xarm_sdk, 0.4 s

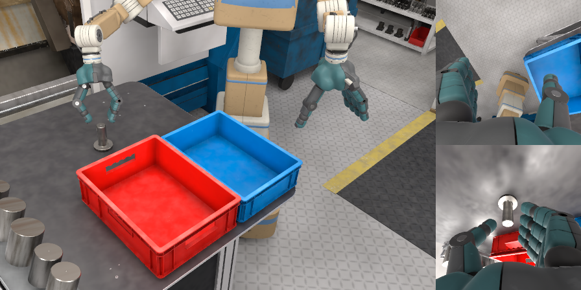R 567 -530 124, 34 13 -93, -34 94 1, 52, tips 0 -41 180, 43 37 183, 14 37 183, -14 37 183, -43 37 183. L 706 214 288, 1 13 -99, 36 -93 -12, 156, tips 0 97 180, 43 -93 183, 14 -93 183, -14 -93 183, -43 -93 183. Camera 1826 -126 990, -80 1 -61, -4 100 7
right.set_servo_cartesian([567.4, -529.7, 123.9, 179.5, 21.5, -160.3])
right.set_gripper_position(283)
right.move_thumb(0.0, -40.9, 180.4)
right.move_index(42.7, 37.1, 183.5)
right.move_middle(14.2, 37.1, 183.5)
right.move_ring(-14.2, 37.1, 183.5)
right.move_little(-42.7, 37.1, 183.5)
left.set_servo_cartesian([705.5, 213.7, 288.2, -173.3, -3.0, 20.9])
left.set_gripper_position(850)
left.move_thumb(0.0, 96.6, 180.2)
left.move_index(42.7, -93.4, 183.4)
left.move_middle(14.2, -93.4, 183.4)
left.move_ring(-14.2, -93.4, 183.4)
left.move_little(-42.7, -93.4, 183.4)

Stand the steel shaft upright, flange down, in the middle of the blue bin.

right.set_servo_cartesian([578.1, -526.5, 94.1, 179.7, 21.6, -160.3])
right.set_gripper_position(223)
right.move_thumb(0.0, -31.0, 179.2)
right.move_index(42.7, 33.1, 183.3)
right.move_middle(14.2, 33.1, 183.3)
right.move_ring(-14.2, 33.1, 183.3)
right.move_little(-42.7, 33.1, 183.3)
left.set_servo_cartesian([704.9, 213.6, 288.6, -173.4, -2.9, 20.9])
